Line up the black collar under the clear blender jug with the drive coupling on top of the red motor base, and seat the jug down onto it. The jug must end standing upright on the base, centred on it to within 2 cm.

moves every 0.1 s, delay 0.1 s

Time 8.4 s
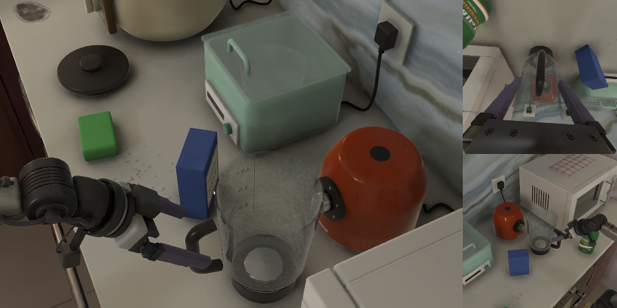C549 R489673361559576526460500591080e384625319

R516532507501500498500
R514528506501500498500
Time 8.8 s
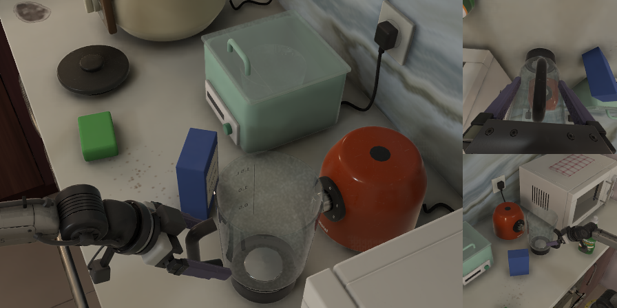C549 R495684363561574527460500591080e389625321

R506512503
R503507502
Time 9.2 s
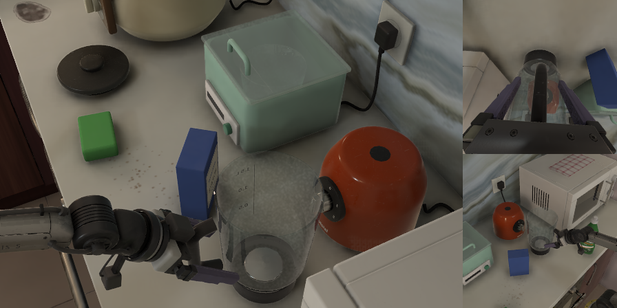C549 R498689364562573528460500591080e392624322

hold
hold
R499500500500500500460
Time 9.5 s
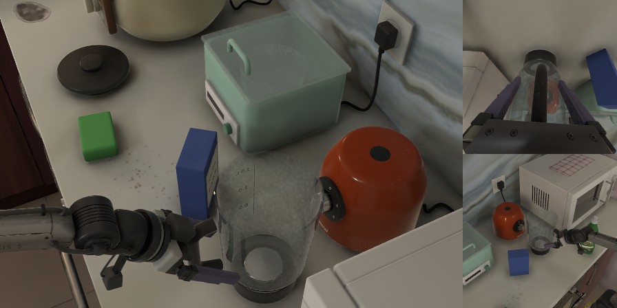C549 R498689364562573528460500591080e392624322

R499500500500500500460
R500500500500500500460
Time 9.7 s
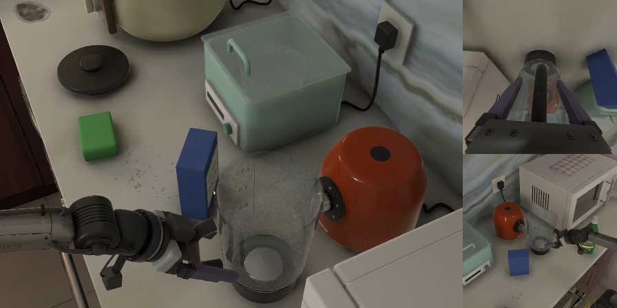C549 R497689364562573528460500591059e392624322

R500500500500500500460
R500500500500500500460
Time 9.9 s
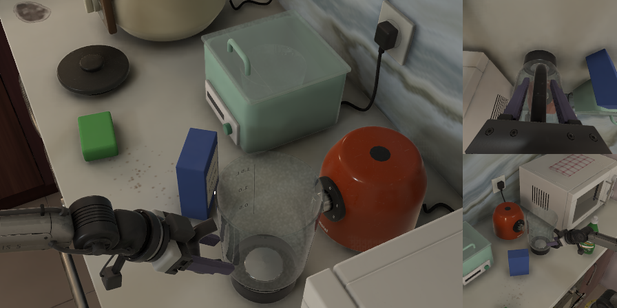C549 R497689364562573528460500591030e392624322

R500500500500500500470
hold
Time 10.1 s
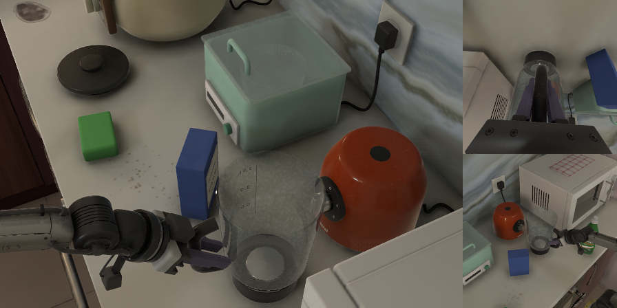C549 R497689364562573528460500591020e392624322

hold
R501497500
R500493500
R500485500
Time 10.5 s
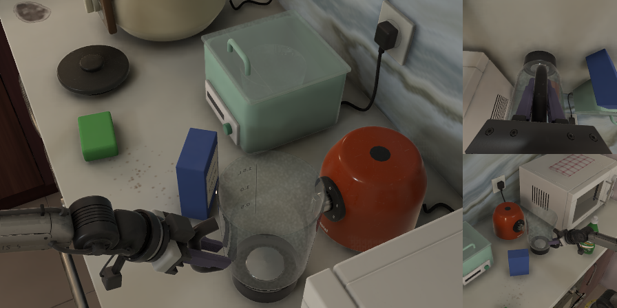C549 R497689364562573528460500591020e392624322

R501476500
R502473500
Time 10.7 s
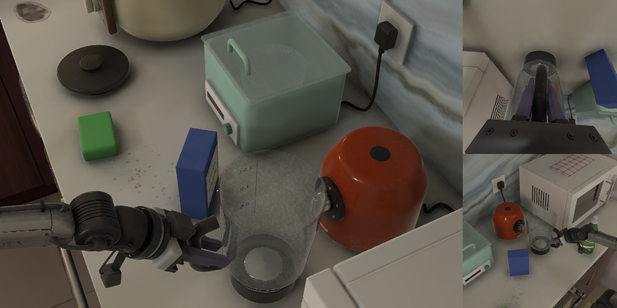C549 R497686364560575527460500591020e392624322

R500478500
R500485500
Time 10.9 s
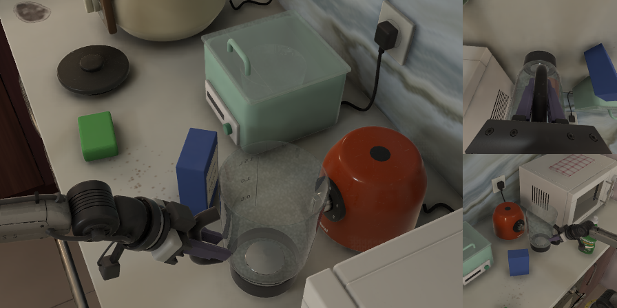C549 R497682364561575527460500591020e392624322

hold
hold
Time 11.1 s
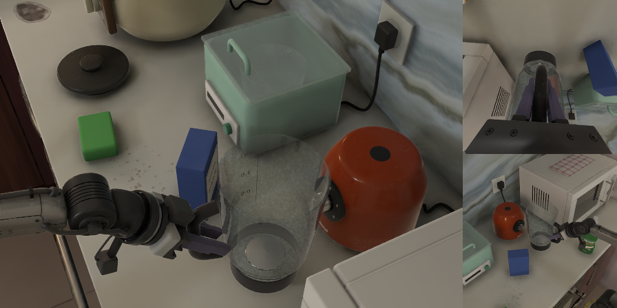C549 R497678364561575527460500591020e391624322

hold
R500492500
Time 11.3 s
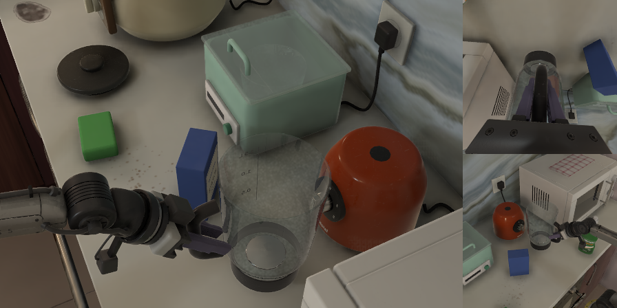C549 R497678364561574527460500591020e391624322

R500485500501500497500
R500474501
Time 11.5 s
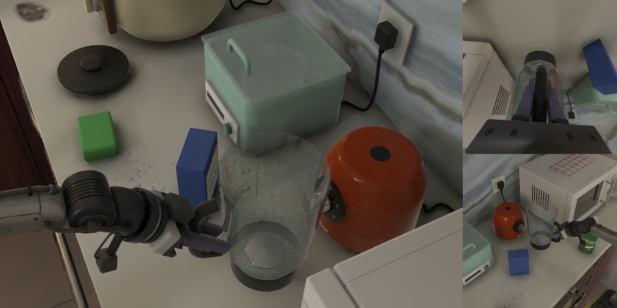C549 R497677364561574527460500591020e391624322

R500464501
R501455500
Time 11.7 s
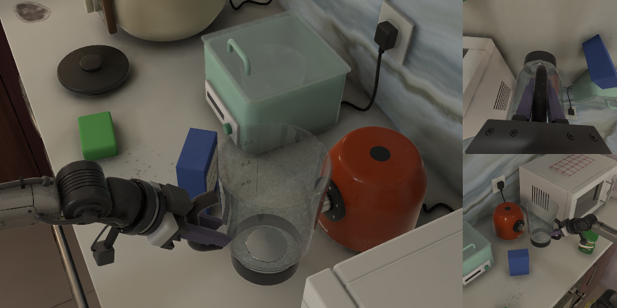C549 R497669364561574527460500591020e391623321

R502450501
R506447504
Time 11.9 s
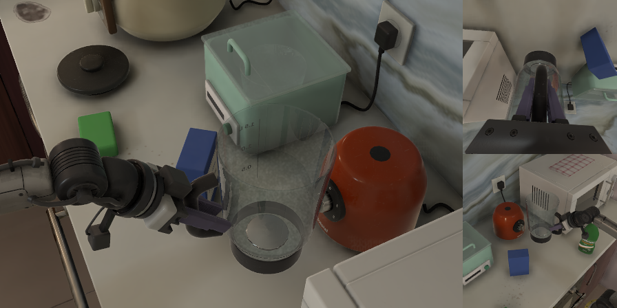C549 R498658364561574527460500591020e392623322

R512449508
R522457515
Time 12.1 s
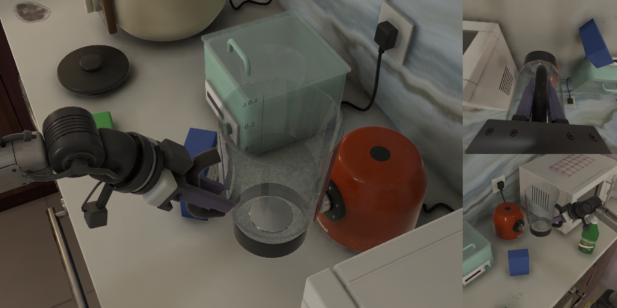C549 R499650365561574527460500592020e393622322

R531466521
R538478525
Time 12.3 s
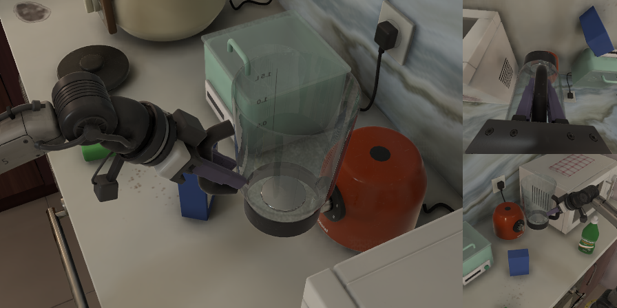C549 R504642369561574527460500591020e400621325

R542488528
R543496529
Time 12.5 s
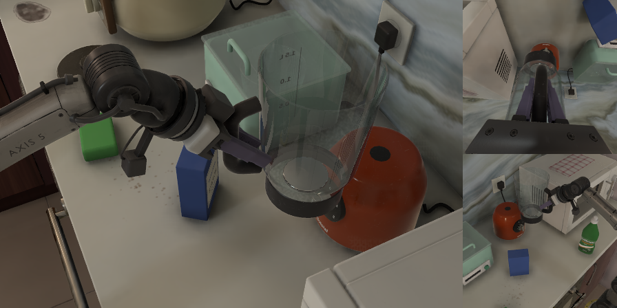C549 R513639374561574527460500591020e410620329

R543497528
R542498528
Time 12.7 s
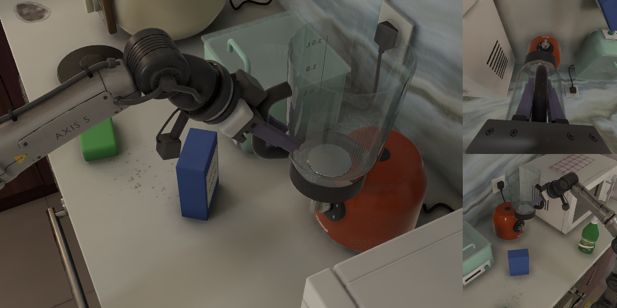C549 R522639381561574527460500591020e421621334

R541499527
R537500525
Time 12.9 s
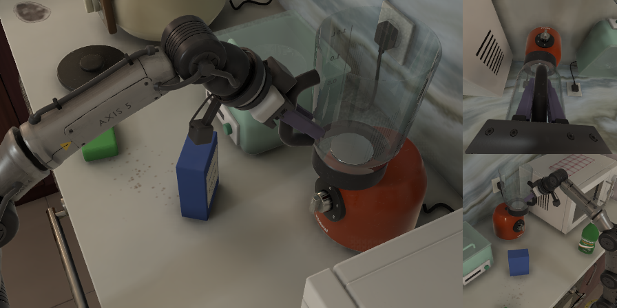C549 R534639388561574527460500591020e437625342

R532500522
R523503516
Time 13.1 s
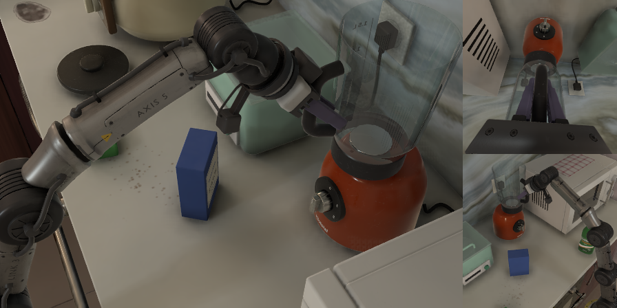C549 R539640392561574527460500591020e441628345

R516507510
R509508505
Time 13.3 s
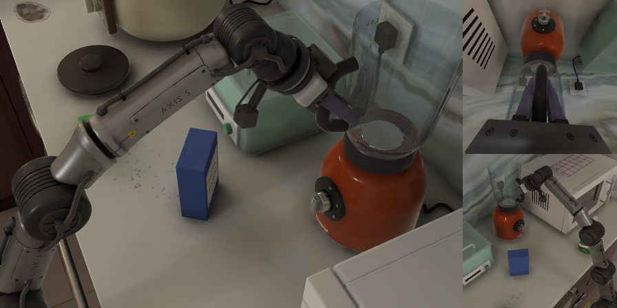C549 R544642395562574527459500591020e448631348

R504509502
R500506500
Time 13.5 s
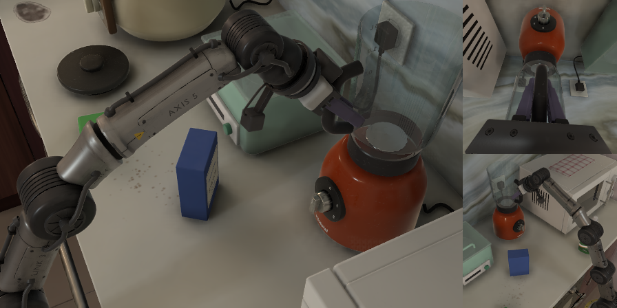C549 R545645396562574527459500591020e449632349

R500504500
R500501500
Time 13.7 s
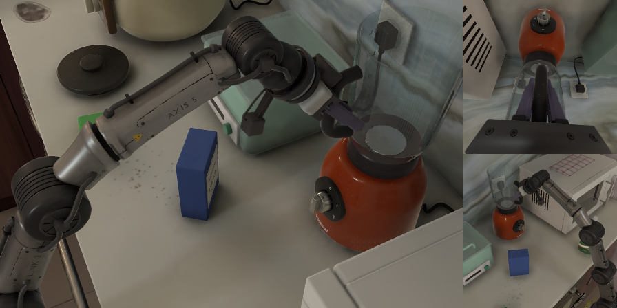C549 R545647396562574527460500591020e448631349

R500501500
hold
